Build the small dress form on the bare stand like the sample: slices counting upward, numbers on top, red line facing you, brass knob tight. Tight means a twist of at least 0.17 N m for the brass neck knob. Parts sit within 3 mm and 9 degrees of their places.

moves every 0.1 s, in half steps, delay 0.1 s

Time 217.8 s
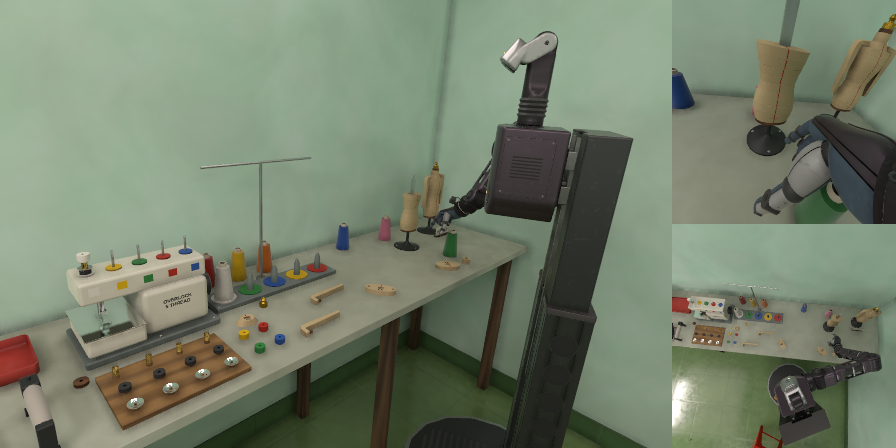C518 R605624636454589494482498598052t513496605i513583605m505537562r492534556l482533549e660529624

R538536398
R553534418499502498500
R560536447499502498500
R554544471
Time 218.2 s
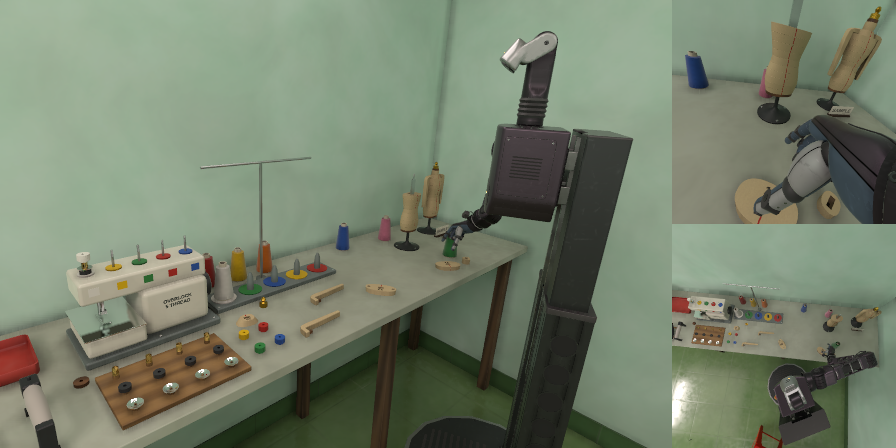C518 R613631620455589494483498599052t513496605i513583605m505537562r492534556l482533549e658535625

R531550486502502499500
R505550493
R493532495
R493512498500500500500
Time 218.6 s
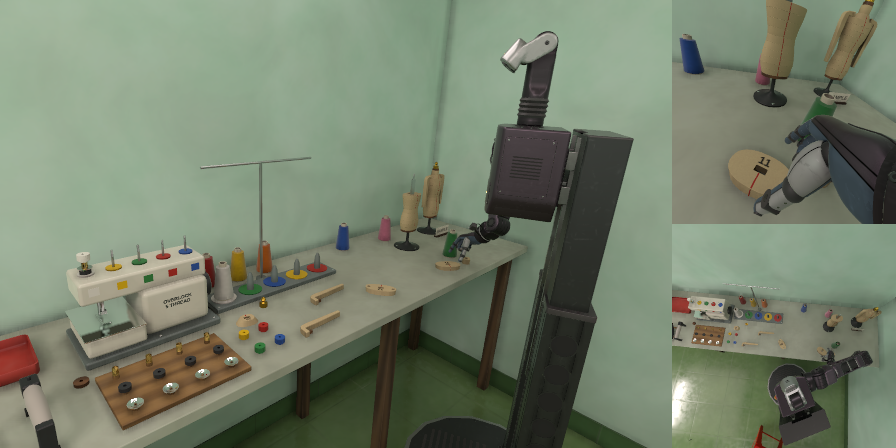C518 R618640618455589495484497599052t513496605i513583605m505537562r492534556l482533549e654544625

hold
R499500498
hold
R492512499t500504500i500495500
